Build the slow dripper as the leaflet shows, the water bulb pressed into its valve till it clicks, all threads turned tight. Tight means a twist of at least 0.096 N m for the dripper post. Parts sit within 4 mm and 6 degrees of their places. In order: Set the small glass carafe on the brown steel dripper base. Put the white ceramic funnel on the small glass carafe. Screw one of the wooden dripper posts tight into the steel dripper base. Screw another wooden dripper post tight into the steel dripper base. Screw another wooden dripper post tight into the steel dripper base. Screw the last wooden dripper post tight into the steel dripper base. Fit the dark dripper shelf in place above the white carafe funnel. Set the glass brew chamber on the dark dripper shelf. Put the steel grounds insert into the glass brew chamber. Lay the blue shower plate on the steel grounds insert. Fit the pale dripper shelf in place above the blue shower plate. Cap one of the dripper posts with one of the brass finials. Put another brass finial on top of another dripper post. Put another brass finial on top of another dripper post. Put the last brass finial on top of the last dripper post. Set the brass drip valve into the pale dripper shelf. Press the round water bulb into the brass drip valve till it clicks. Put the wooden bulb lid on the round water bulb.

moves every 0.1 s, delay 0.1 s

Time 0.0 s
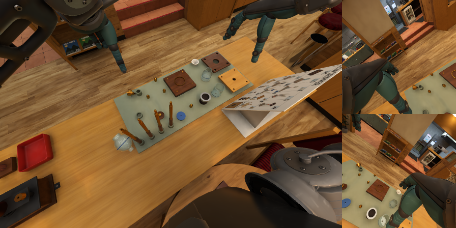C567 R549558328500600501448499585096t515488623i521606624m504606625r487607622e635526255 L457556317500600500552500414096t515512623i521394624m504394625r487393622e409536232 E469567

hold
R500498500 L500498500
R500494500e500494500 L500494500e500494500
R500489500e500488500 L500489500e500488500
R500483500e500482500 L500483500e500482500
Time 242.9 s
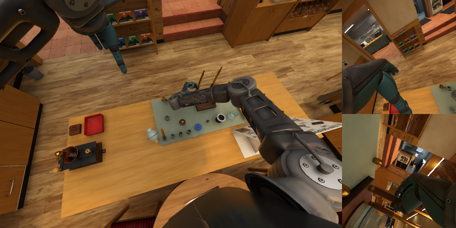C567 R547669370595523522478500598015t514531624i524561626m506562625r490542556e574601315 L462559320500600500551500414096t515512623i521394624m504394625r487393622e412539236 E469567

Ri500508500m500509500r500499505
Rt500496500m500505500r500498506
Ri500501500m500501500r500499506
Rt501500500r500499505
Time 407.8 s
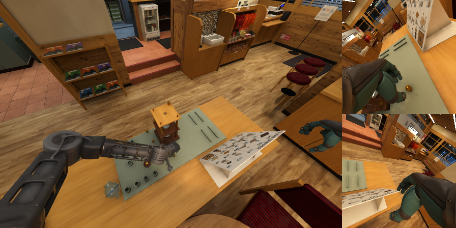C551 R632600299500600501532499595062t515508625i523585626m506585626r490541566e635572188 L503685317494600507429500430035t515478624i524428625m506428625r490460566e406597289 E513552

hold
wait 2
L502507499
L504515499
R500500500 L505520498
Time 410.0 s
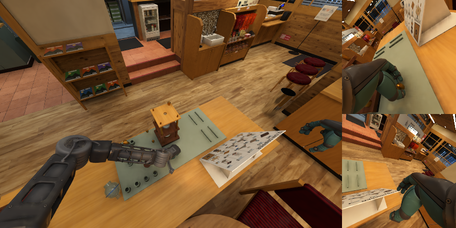C552 R633601297500600501532499595062t515508625i523585626m506585626r490541566e637572186 L506697314494600507429500430020t515471624i524434625m506439625r490460566e412604286 E513552

Lt499496500i500503501m500505500
Lt499501500i500504500m500499500
Li500506500m500499500
Li500506500
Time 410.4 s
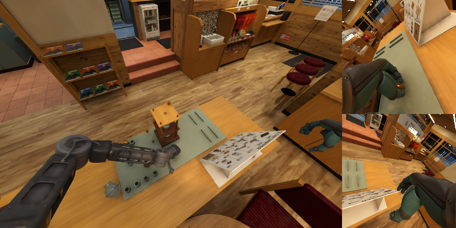C552 R633601297500600501532499595062t515508625i523585626m506585626r490541566e637572186 L506697314494600507429500430016t515470625i524438625m506440626r490460566e412604286 E513552

Li500505500
Li500506500
Li500506500
Lt500499500m500501500
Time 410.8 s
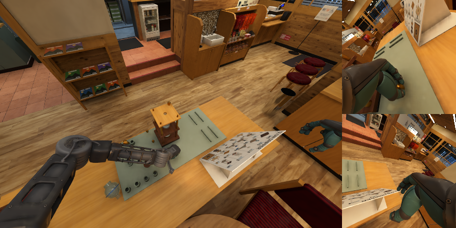C552 R633601297500600501532499595062t515508625i523585626m506585626r490541566e637572186 L506697314494600507429500430014t515471624i524444626m506440626r490460566e412604286 E513552

Lt501494499i499502499m500503499
Lt501492498i499501498m500504498r500500497
hold
Lr500500497
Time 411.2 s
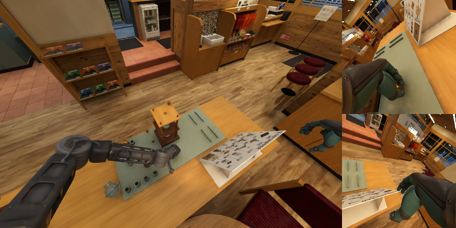C552 R633601297500600501532499595062t515508625i523585626m506585626r490541566e637572186 L506697314494600506429500430010t515469624i524446625m506441625r490460564e412605286 E513552

L500498500t500493498i499503499m500504498r500500497
L500486500m500505498
L500472500i499504499r500500497
L500458501r500499497e490476506
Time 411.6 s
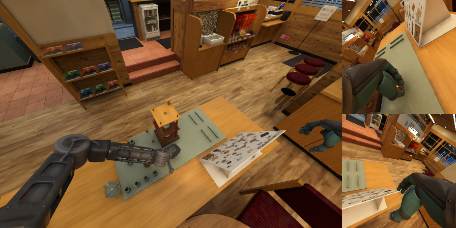C552 R633601297500600501532499595062t515508625i523585626m506585626r490541566e637572186 L506693314494600507429500430009t515468624i523446625m507441625r490460561e412603286 E513552

L500450500e488472506
L500445500t499492498m499505498r500499498e487470505
L500445500t499491498m499506498r500499498e489470504
L501445502e492469504
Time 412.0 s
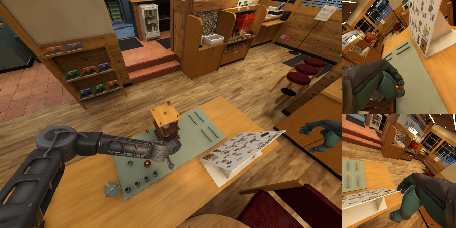C552 R633601297500600501532499595062t515508625i523585626m506585626r490541566e637572186 L506672314494600507429501430009t515468624i523447625m506441625r490458558e407593288 E513552

L501446505t500491497m500507497r500499499e493469503
L501446509t500490497r500499499
L502447513500501500500t500494498i500501499m500506497
L503449519
